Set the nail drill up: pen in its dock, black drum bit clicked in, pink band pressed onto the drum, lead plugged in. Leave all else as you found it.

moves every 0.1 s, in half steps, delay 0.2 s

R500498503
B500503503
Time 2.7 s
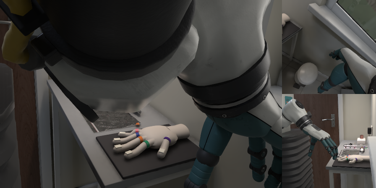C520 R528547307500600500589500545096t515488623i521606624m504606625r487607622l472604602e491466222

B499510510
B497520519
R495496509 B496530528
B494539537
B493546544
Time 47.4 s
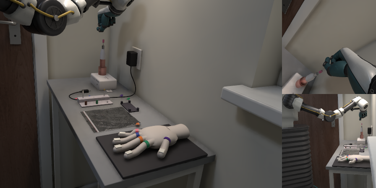C520 R462531515495594533442470576000t535561606i520537571m505539568r490538559l478538554e432513423

Rt481440508i506569534m502564544r500501505l501501504
Ri502548507m501548521r500501503
Rt493480496i499521496m500529502r500501502
Rt497493498i499506498m500512499
Rm500507499r500501501l500501501
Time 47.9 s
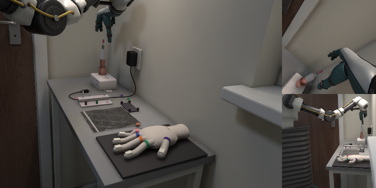C520 R462531515495594533442470576096t516490624i524603625m506600626r490539564l479538558e432513423

Rr500501501
hold
R494496497t500512501i500490500m500488500
R489494491498500500500
R480498480494502499500t500514501i500490500m500488500
R471504464492502499500t500512500i500491499m500488500
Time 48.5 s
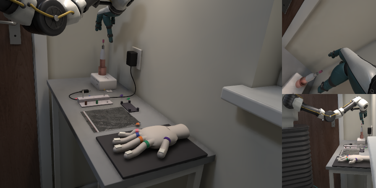C520 R462531514495594533443470576083t515497624i523594626m506597625r490540566l479539559e432514423

R464518449490502499500t500513500i500489500m500488500
R463532437486504499500t500512500i500489500m500488500
R466550431484504499500t500511500i500488500m500488500
R470564430486504501500t500510500i500488500m500488500
R476576434486502501500t500509500i500488500m500488500
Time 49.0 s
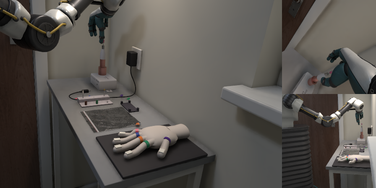C520 R454536502497597524444478580051t515514624i523580626m506580625r490540566l479539559e426529416

R481582439486502499500t500509500i500495500m500495500
R484586447486502499500t500503500i500496500m500495500
R486588455486504499500t500504500
R489582463488504499500t501506499i500495499m500496499
R490570473490502499500t500502500i500499500m500499500
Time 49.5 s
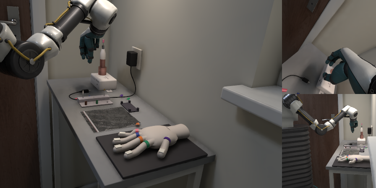C520 R449560485497599511447489584026t515526625i524567626m506566626r490540566l479539559e420543403

R493550485492502501500
R495530492494502501500m500501500
R498514496
hold
hold
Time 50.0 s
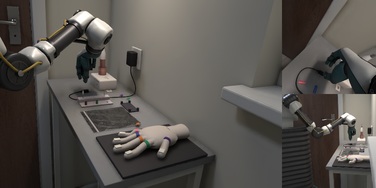C520 R448573481497600505449494586023t515528625i524565626m506566625r490540566l479539559e417546400

hold
R498502500
R498512498
R498524498
R498534498500498498500
R498536498
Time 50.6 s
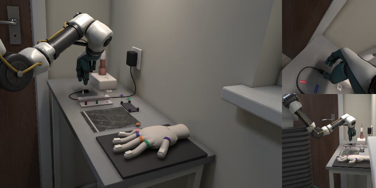C520 R448575481497600505449494586023t515528625i524566626m506566625r490540566l479539559e417547399

R496530498
R498518498500500500500
R498508500
hold
hold
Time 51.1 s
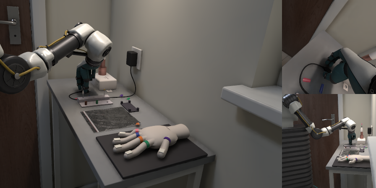C520 R448583481498600505448495585023t515528625i524566626m506566625r490540566l479539559e416547398

hold
Rt500506500i500494500m500495500
hold
Rt500506500i500494500m500495500
Rt500505500i500495500m500495500
Rt500504500m500495500
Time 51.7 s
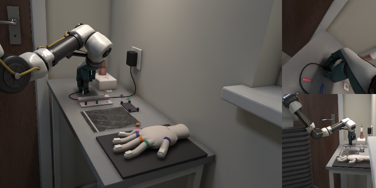C520 R448583481498600505448495585012t515533625i524560626m506561625r490540566l479539559e416547398

Rt501506498i499496499m500498499
Rt502517493i498491496m500494496r500500498l500500498
Rt503526488i498487494m499490494r500500497
Rt503526488i498487494m499489494l501500497
Rt503526488i497486494m499489494r500500497
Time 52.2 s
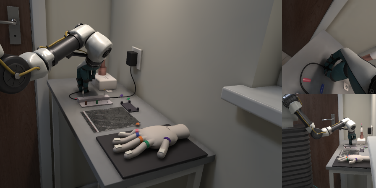C520 R448583481498600505448495585005t516537624i524557625m506558624r490540564l478539558e416547398

Rm500488494r500500497l501501498
Ri497486494r500500497l500500498
Rr500500497l500500498
Rl500500498
R498492498r500501497l500501498
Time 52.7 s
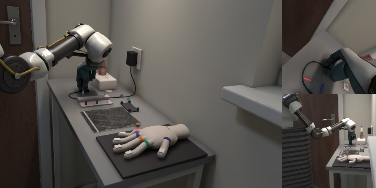C520 R448583481498600505448495585004t516538623i525557625m506558624r491540560l479540554e416547398

R498486500
R498478500500498502500
R498468502i496486494r499501499l500501499
R501458508500496502500
R503452514500494504500
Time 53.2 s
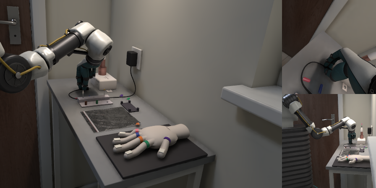C520 R448578481497600505447494585004t516538623i525557625m506558624r490541557l478541552e417547399

R508460523501490506500r500502499l500500499
R510478529501488508500
R510502529501490508500
R510520523501492506500
R505526514500494504500
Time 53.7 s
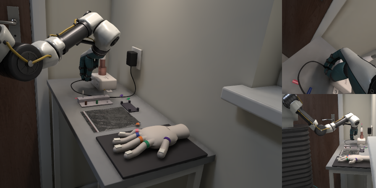C520 R451574488490599504441490580004t516538623i524557625m506558624r490543556l478541551e423539407

R502522506500496502500
R500516502
R498510502500498500500
hold
hold
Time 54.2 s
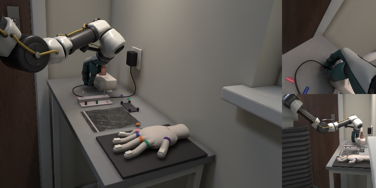C520 R452579489488599504438490578004t516538623i524557625m506558624r490543556l478541551e425536409

hold
R500496500
R502496500502502500500
R504496504
R506498503500502498500
R510496505500500498500
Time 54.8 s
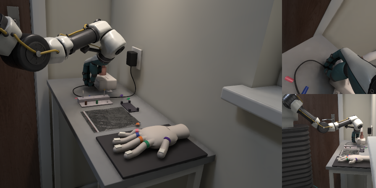C520 R453579490488599505439489578004t516538623i524557625m506558624r490543556l478541551e425535410

R512496505500496500500
R517496509500494500500t501525489
R519498508500492498500
R521496508502494498500
R521496506502496498500t499524489i496483493
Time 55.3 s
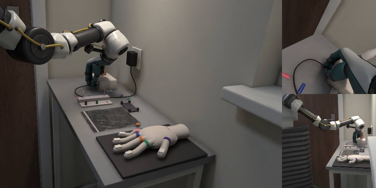C520 R455579492488599504436489576004t517539623i525558625m506558624r490543556l478541551e428529414

R517496507
Rt500525488i495484494
R510498503502504496500
R506496501502508498500
R502496500500510498500
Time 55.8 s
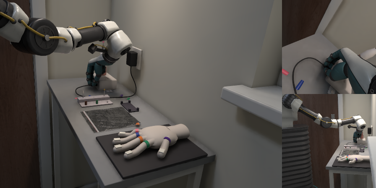C520 R456579492487599504434489574004t519540623i525560626m507559625r490543556l478541551e430527415

R500496500500508498500
R500496500
hold
hold
Rt501519491i498488495m499490495
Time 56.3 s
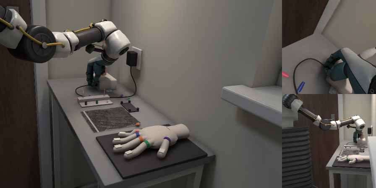C520 R456579492488599504437489577005t517539623i524559626m506559625r490543556l478541551e428530413

Rt500507498i499496499m500497499
Rt500499500i500501500m500501500
Rt500497500i499503500m500503500
Rt500496500i499505500m500505500
Rt498487500i500510499m500511500r500498504l500499504
Rt498488501i499509499m500507501r500499503l500499503
Ri500505499m500503500r500498506l501498506
Ri499500500r500499504l501500503
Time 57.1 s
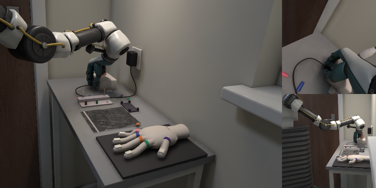C520 R456579492488599504438489577023t516530624i524568626m506568625r490542558l478541553e428530413

Ri500498500r500500504l500500503
Rr500500502l500500502
Rr500500502
R496496498r500500502
R494494499r500500502l501500501
R494488497t499497500i500503500m500503500r500499501
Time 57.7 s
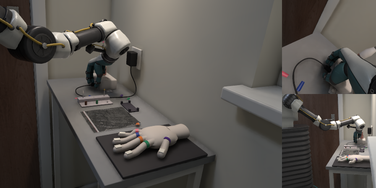C520 R456579492488599504438489577030t516524624i523570625m506569625r490541565l478540558e428531413

R489476493502500498500r500499501
R485462487504500496500t500494500i500506500m500506500
R480444478507500491500t500492500i500508500m500508500
R477430468509502487500t500495500i500505500m500505500
R474420456513502483500t500491500i500508500m500509500
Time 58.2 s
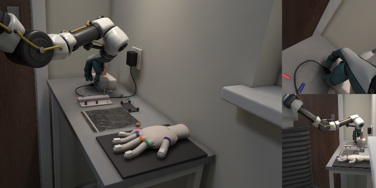C520 R454574490491599506438489577040t515520624i523575625m506574625r490540566l479540559e425536409

R474418448515500483500
R478424448513500483500
R482434453511500485500
R487452465507500489500
R490470477505500494500
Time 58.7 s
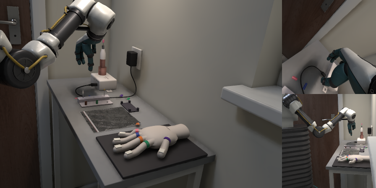C520 R449555479506598518437490577059t515510624i523584625m506584625r490540566l479540559e421546397

R495484490
hold
hold
hold
hold
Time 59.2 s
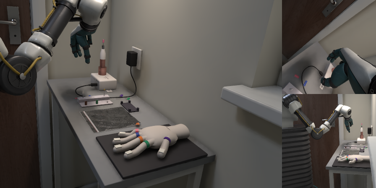C520 R448549475510597521437490577060t515510624i523584625m506584625r490540566l479540559e422547395

hold
hold
hold
hold
hold
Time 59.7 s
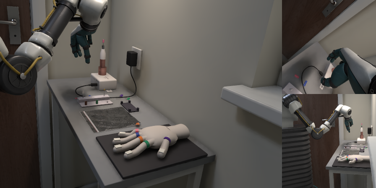C520 R448549475510597521437490577060t515510624i523584625m506584625r490540566l479540559e422547395

hold
hold
hold
hold
hold
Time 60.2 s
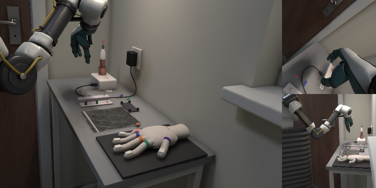C520 R448549475510597521437490577060t515510624i523584625m506584625r490540566l479540559e422547395

done
